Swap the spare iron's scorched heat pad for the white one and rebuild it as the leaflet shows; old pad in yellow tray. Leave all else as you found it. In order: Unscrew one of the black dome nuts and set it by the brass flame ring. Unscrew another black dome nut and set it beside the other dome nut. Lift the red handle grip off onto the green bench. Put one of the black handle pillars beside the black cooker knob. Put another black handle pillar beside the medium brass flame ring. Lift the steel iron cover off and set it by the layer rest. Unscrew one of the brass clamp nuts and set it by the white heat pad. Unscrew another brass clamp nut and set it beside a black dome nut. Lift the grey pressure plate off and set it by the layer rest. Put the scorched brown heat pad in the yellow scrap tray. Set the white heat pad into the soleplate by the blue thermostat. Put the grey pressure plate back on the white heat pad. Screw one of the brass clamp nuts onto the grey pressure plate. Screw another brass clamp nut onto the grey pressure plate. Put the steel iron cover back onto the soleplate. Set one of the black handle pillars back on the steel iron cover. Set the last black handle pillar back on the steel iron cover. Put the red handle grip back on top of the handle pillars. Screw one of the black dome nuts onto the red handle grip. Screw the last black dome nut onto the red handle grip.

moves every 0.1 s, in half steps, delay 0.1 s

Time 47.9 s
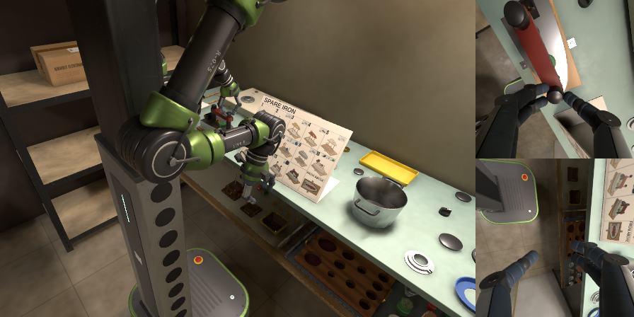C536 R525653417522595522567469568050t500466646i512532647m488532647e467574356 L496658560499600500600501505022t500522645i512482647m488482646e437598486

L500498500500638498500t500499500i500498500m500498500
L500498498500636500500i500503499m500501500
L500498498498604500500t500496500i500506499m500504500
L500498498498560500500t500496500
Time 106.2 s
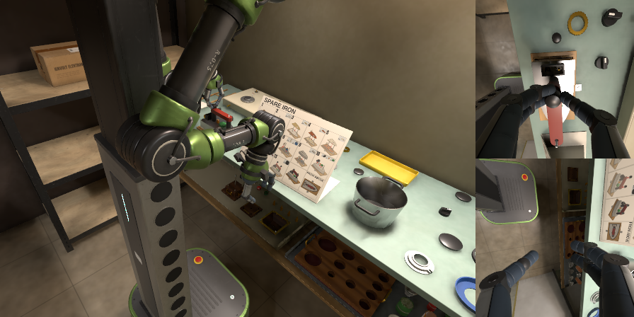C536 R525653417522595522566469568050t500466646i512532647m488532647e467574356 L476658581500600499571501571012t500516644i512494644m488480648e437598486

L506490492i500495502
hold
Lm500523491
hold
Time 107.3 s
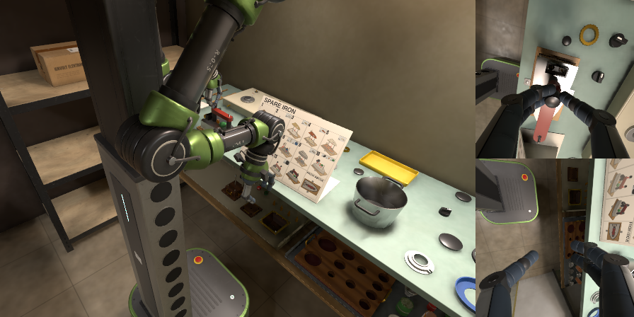C536 R525653417522595522566469568050t500466646i512532647m488532647e467574356 L477656581500600501559499580011t500515644i512493644m488480648e436598485

L504506492t500497499i500499501m500506498
L502506492498506500500t500501500i500499500m500499500
L502506492498542502500t500502500i500497500m500498500
L504506492498582502500t500503500i500496501m500497500
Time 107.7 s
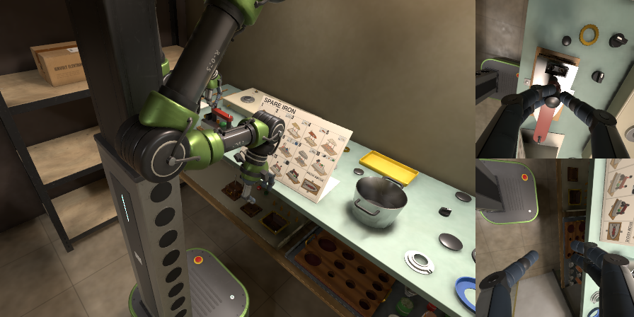C536 R525653417522595522566469568050t500466646i512532647m488532647e467574356 L477656581500600501560499580013t500516644i512493644m488479648e436598486

L504504492498616500500t500503500i500494501m500497500
L504504492500632500500
L502500496500638498500i500497500
L502500496500640498500
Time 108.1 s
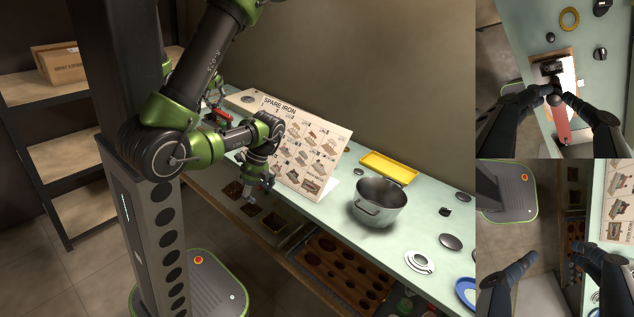C536 R525653417522595522567469568050t500466646i512532647m488532647e467574356 L477657580499600500597501524022t500521645i512488644m488476648e438598494

L500498498498638498500
L500498498498636498500t500502500i500495502m500507498
L500496498498600500500m500510498
L500496498498554500500i500496502
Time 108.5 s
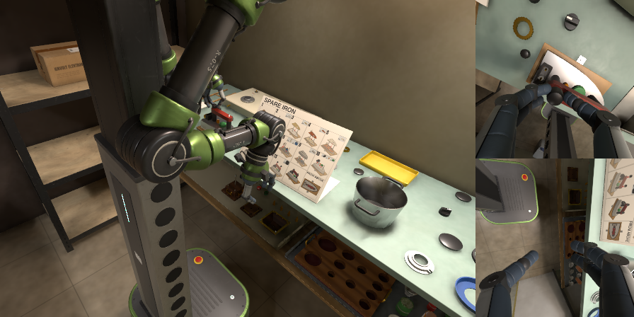C536 R525653417522595522567469568050t500466646i512532647m488532647e467574356 L477658580500600501584500445023t500521645i512485645m488478648e442595507

Lt500501501m500506500
L498498498500500500500m500505500
L498500498500462500500t500499500i500502499m500501499
L500500498500418500500t500495498i500505498m500504498
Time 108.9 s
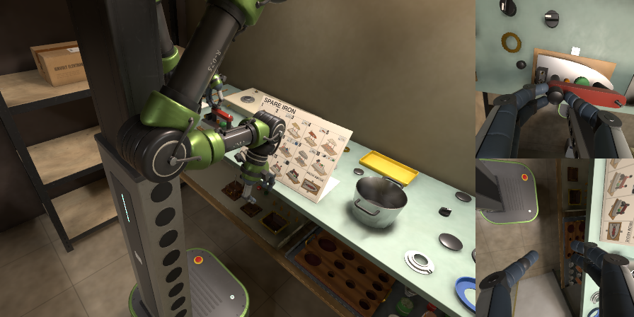C536 R525653417522595522567469568050t500466646i512532647m488532647e467574356 L477657580500600500576500435022t500523646i512482647m488485647e442595508

L500500500500382500500t500494498m500504498
L500498498500368500500i500504499
L500496500502364500500t500494498i500503499m500506498
L500498500502364500500t500493498i500504499m500507498
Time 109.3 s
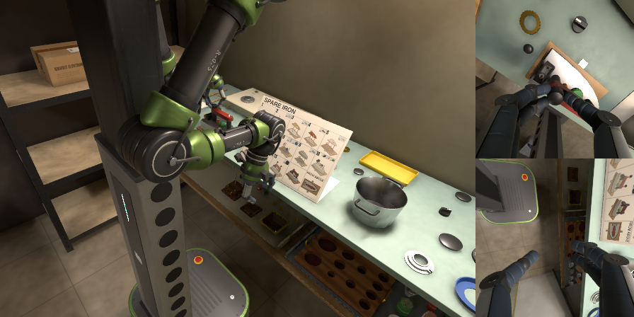C536 R525653417522595522567469568050t500466646i512532647m488532647e467574356 L477658580499600499600501497018t500521645i512486645m488485646e439597496

L500498500502366498500t500491497i500505498m500508497
L500498502502372498500i500506498m500509497
L502498502504400498500t500496499i500502500m500504499
L502498502504442498500t500501500i500499500m500499500
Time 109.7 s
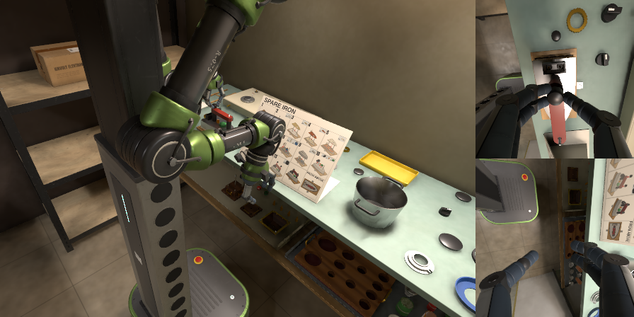C536 R525653417522595522567469568050t500466646i512532647m488532647e467574356 L477657580500600499572501569017t500520644i512487645m488486646e437598486

L500498502502502500500t500502500i500498500m500499500
L500500500500560500500
L500500500498604500500
L502500500500626500500t500499500
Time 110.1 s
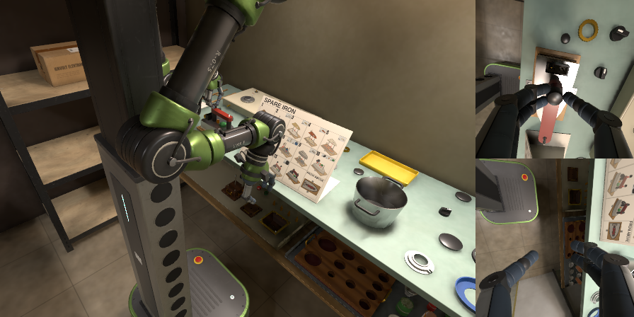C536 R525653417522595522566469568050t500466646i512532647m488532647e467574356 L477657580499600500576500565021t500522644i512485645m488483647e437598488

L502498500500634498500t500499500
L502498498500638498500
L500498498500638498500
L500498498498638498500
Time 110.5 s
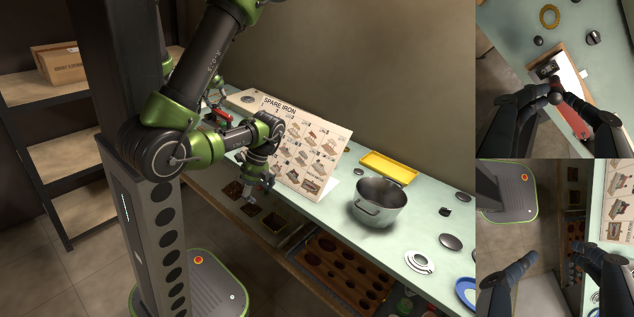C536 R525653417522595522567469568050t500466646i512532647m488532647e467574356 L477657580500600501600501491021t500522644i512484645m488483647e439597499

L500498498498618500500t500502501i500502501
L500498498498574500500
hold
Li500504500
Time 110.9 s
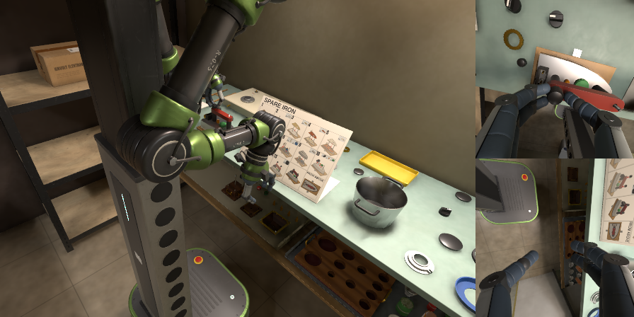C536 R525653417522595522567469568050t500466646i512532647m488532647e467574356 L477657580500600500577500436021t500523645i512485646m488484647e442595508

L500498498500478500500t500496499i500502499m500503499
L500500498500434500500t500490497i500506498m500507498
L500500500500394500500t500486495i500509496m500511496
L500498498500372500500
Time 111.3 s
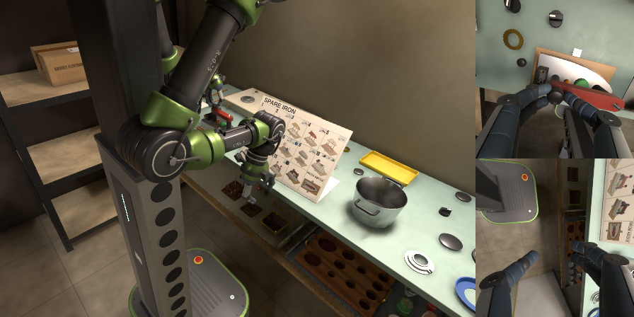C536 R525653417522595522567469568050t500466646i512532647m488532647e467574356 L477657580500600500587500451016t500520645i512487646m488486646e441596504

L500498500500364500500t500488496i500508497m500511496
L498498496500362500500i500506498
L500496496502364498500t500490497i500504499m500515495
L500496494502368498500i500501500m500518494
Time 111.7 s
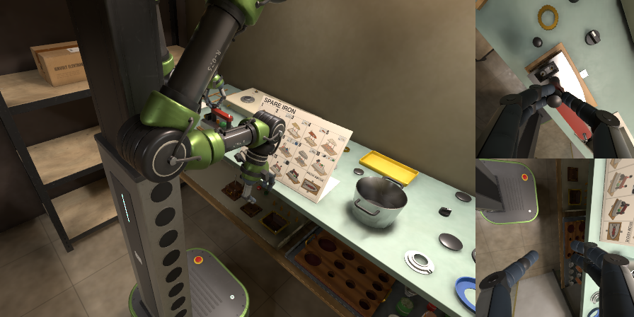C536 R525653417522595522566469568050t500466646i512532647m488532647e467574356 L477658581499600499596501529014t500518644i512492644m488482647e438598491

L502496494504384498500
L504492496504424498500m500519493
L506490496
L506490496502488500500
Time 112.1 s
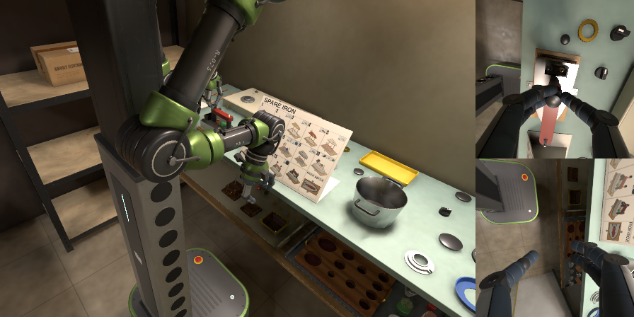C536 R525653417522595522566469568050t500466646i512532647m488532647e467574356 L476657581500600500564500577011t500517644i512495644m488482648e436598486

hold
Lt500490497i500497502
Li500499501m500521492
hold
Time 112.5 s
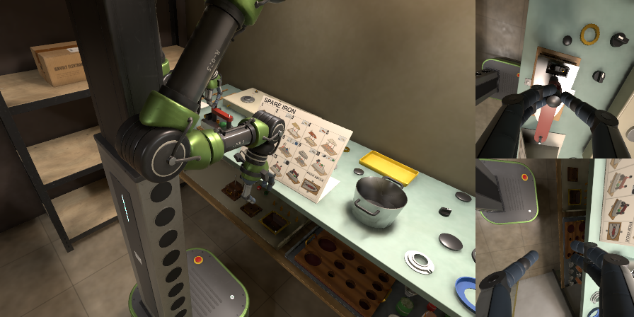C536 R525653417522595522566469568050t500466646i512532647m488532647e467574356 L477656581500600500560500580011t500517644i512494644m488483648e436598485

hold
L500482498
L498468502500502500500
L489460509500504500500
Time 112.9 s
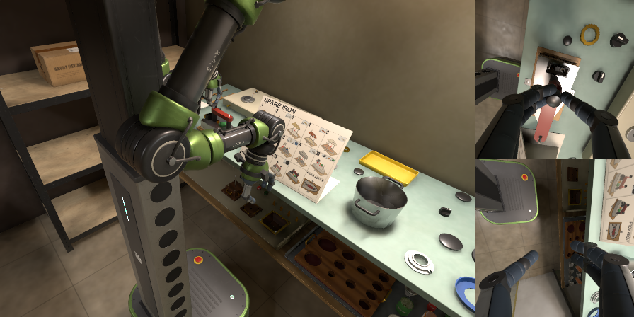C536 R525653417522595522566469568050t500466646i512532647m488532647e467574356 L477656581500600500559500580011t500517644i512494644m488483648e436598485

L477466521500508500500
L460488536500510500500
L445516549500514500500
L437546557500516500500
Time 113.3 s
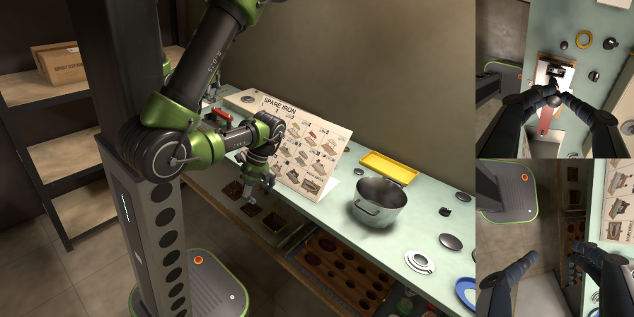C536 R525653417522595522567469568050t500466646i512532647m488532647e467574356 L472651585500600500563499578011t500517644i512494645m488483648e437598489

L435568559500518500500
L437580559500516500500i500498501m500521490
L439586557502516502500
L441590553502516502500
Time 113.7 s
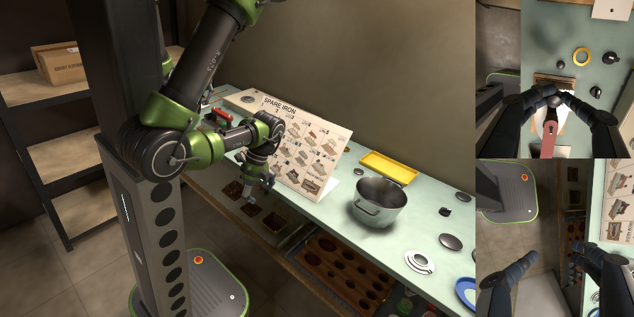C536 R525653417522595522567469568050t500466646i512532647m488532647e467574356 L461663595501600500571500571011t500517644i512494645m488483648e437597499

L443592549502516500500t500490496m500518492
L450588545502512500500
L456582540502510500500m500520491
L469564526500508500500
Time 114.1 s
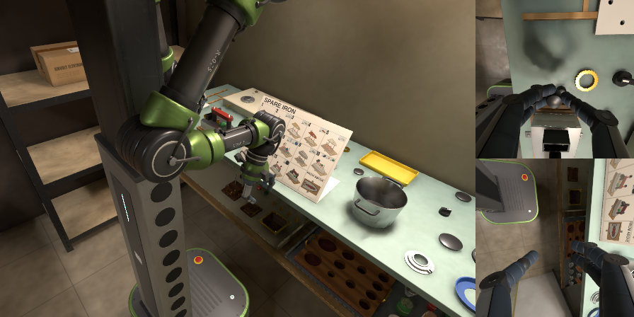C536 R525653417522595522567469568050t500466646i512532647m488532647e467574356 L453677603500600500576499565012t500517644i512493645m488483647e436594510

L481546515500506500500
L492524506
hold
hold
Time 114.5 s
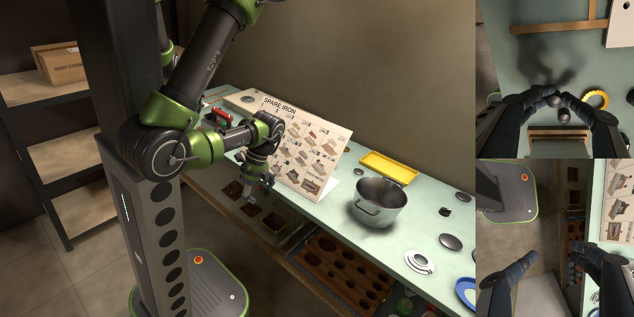C536 R525653417522595522567469568050t500466646i512532647m488532647e467574356 L448687608500600500579500562012t500517644i512493645m488483647e435590520

hold
hold
hold
hold
L498506500
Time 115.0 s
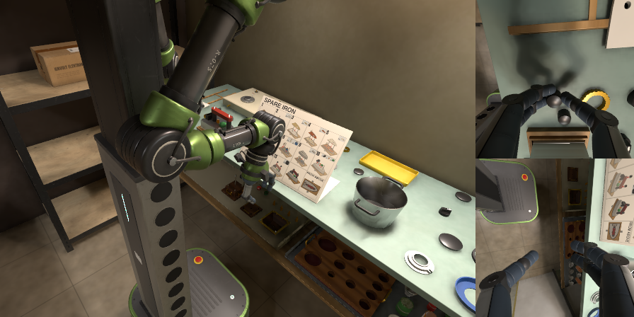C536 R525653417522595522567469568050t500466646i512532647m488532647e467574356 L448687608500600500579499562012t500517644i512493645m488483647e435590520

L494512502
L494518502i500498501
L496518502t500493498m500516494
L500512500502498500500t500498499i500499500m500505498
